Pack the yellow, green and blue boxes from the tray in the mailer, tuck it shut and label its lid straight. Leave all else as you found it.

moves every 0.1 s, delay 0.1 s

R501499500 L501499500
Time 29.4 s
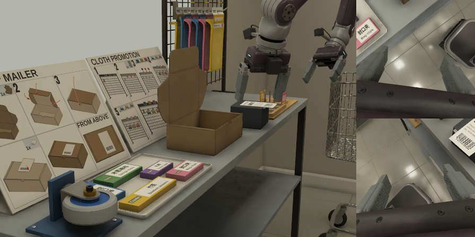C513 R616560651451567445435514575094e660457669 L550558546488596527596503529094e612463546

B501503498
B505511494
B511522488
B516532482
B521541477
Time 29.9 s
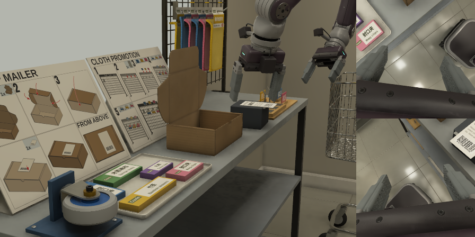C513 R614560647449567446437514576094e658456665 L545557545489596527596504527094e607463543

B525548474
B527553471
R500500500 B529556468
B530558467
B529557468
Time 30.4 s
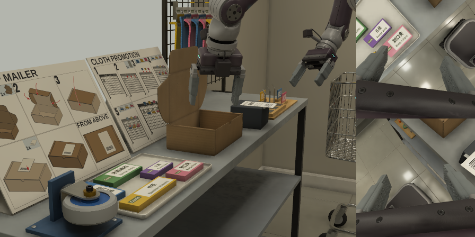C513 R599560630444567452446514583094e646456645 L519558536492596528599503516094e583463528

B527553470
B525548473
B521541477
B516533482
B511523488
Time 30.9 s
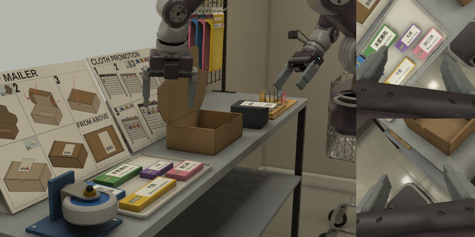C513 R582560616440568458454514588094e631456625 L493558530495596529600503506094e555463516

B506512494
hold
hold
hold
hold
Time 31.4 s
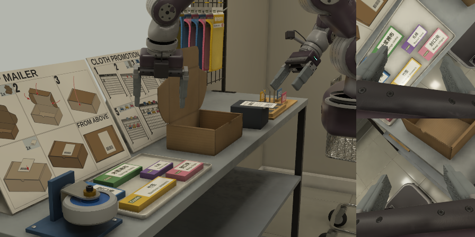C513 R580560615439567459456514589094e627457621 L490558530495596529600504505094e549463514

hold
R500497500 L500497500
R502490500e500491500 L502489500e501491500
R502482500e500482500 L502480500e501482500
R501475500e501477498 L501475500e501478500
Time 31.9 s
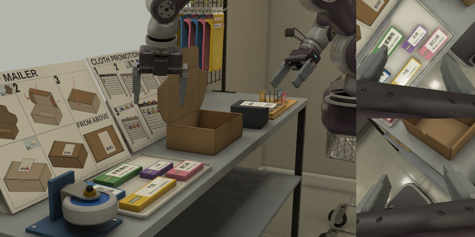C513 R580557614439567459456514589094e627455620 L489555530495596529600503505094e549461514

R501475500e502477497 L501476500e501479500
R501478500e501480499 L501478500e500480500
R501480500e500481500 L501479500e500480500
R501481500e500481501 L501480500e500480500
R501484500e497483504 L501484500e498482500
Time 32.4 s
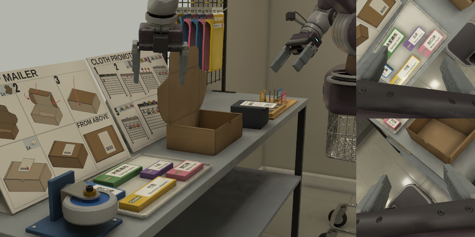C513 R580545614439567459456514589094e628443619 L489543530495596529600503505094e550450514

Re496490506 L501491500e497488500
R501498500
hold
hold
hold
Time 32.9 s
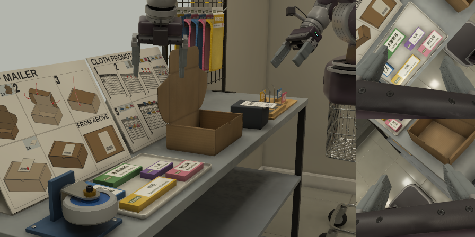C513 R580542615439567459456514589094e627439621 L489540530496596529600503505094e549445514

R504506515510502494460 L501503498500493501472
R508515532522503487460 L500507496501485502500
R513518545532502481473 L500510495502480503500
R516515555538500478500 L499511494501477504500
R516508561541496478500 L499512493501474504500
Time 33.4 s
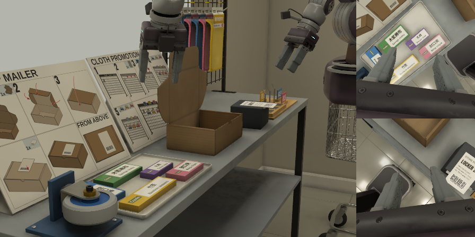C513 R583549629454588488459491591050e628436615 L489544528486595528596506528066e550444513

R513502561543491478500 L499514493502472504500
R508495559543486480500 L498514493501472505500
R503488556541482483500e486508501 L499515492501471505500
R496482552540478485500e484509505 L500515492502471505500e500501502
R487479546539474488500e480510510 L500514492502471505500
